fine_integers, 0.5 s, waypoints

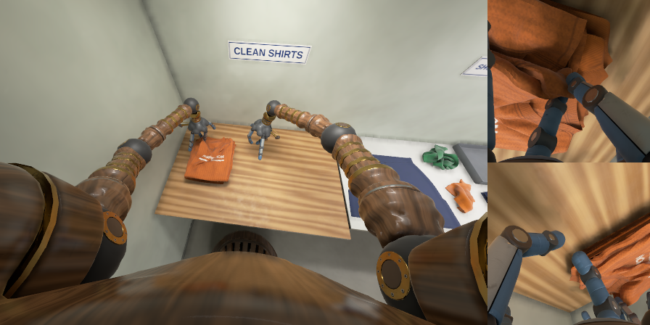R 774 -10 933, -14 31 -94, -19 93 33, 20, tips 0 -20 179, 146 0 157, 0 20 179, -146 0 158. L 790 352 919, 0 0 -100, 53 85 0, 0, tips 0 9 183, 124 0 174, 0 -10 184, -115 0 177. Base. Head 5 60. Camera 107 8 1820, 49 4 -87, 9 -100 0
77427,-1008,93292,3241,-29804,-4907,2018,0,-2015,17897,14615,2,15749,-19,1963,17880,-14554,2,15753,79035,35188,91902,-8649,-30200,60,0,0,919,18320,12426,-47,17400,35,-992,18357,-11511,2,17673,0,0,0,861,10472

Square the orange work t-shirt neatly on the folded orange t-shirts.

77433,-1006,93293,3246,-29810,-4931,2017,0,-2076,17868,14549,2,15746,-19,1954,17882,-14550,2,15778,80633,36742,92363,-8643,-30206,57,0,0,-2500,16127,13018,-45,17018,34,3498,15170,-11521,1,17664,0,-8,3,852,10470
